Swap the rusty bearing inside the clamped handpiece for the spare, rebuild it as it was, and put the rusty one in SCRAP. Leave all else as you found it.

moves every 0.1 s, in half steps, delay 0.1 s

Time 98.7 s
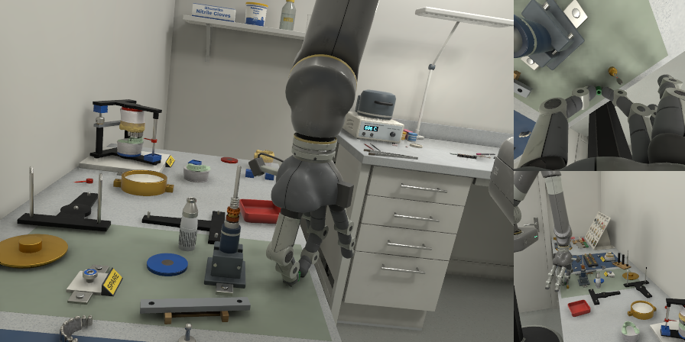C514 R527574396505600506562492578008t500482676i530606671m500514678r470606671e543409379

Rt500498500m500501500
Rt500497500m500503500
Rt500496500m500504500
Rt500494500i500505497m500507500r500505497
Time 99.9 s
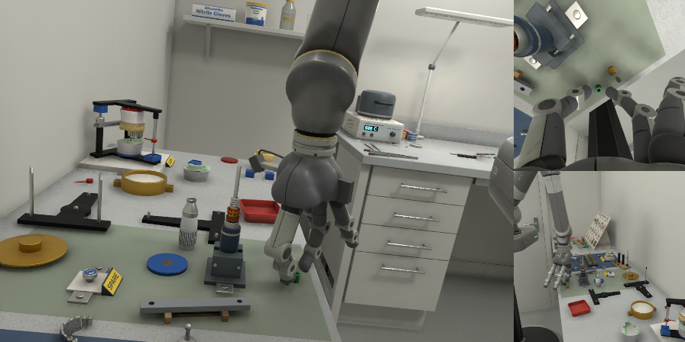C514 R527571396505600506562492578024t500475676i530620662m500521679r470620662e546407378

R480402498
R469398499r500503497
R453400499i500503497
R441404500r500503497
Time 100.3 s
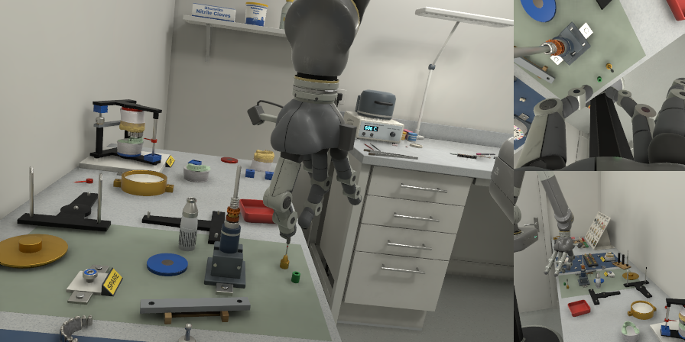C514 R524554396504600507562492578022t500476676i530622659m500521679r470622659e563396371

R432412499
R424422497r500504496
R428446497
R444480499
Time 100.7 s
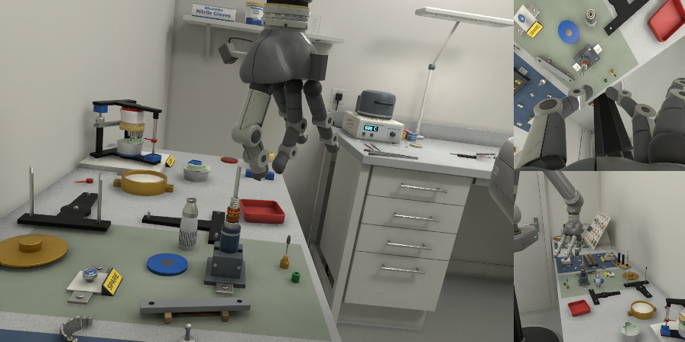C514 R509532396505600506562492578022t500476676i530622659m500521679r470622660e570393366

R464520499r500504496e465514522
R484554500
R496570503
R500568500
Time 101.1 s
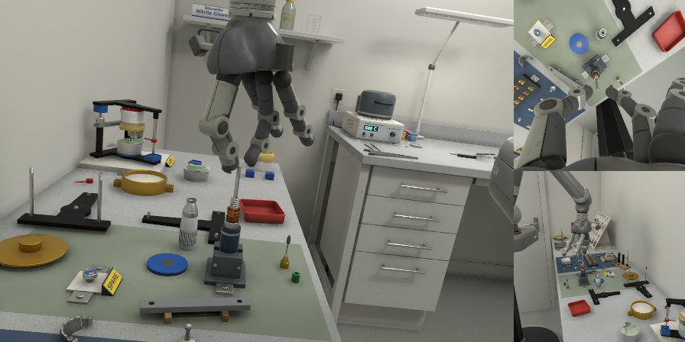C514 R500533395505600506562492578022t500476676i530622659m500521679r470622659e563396369

R501554498
R501532498
R500516500
hold
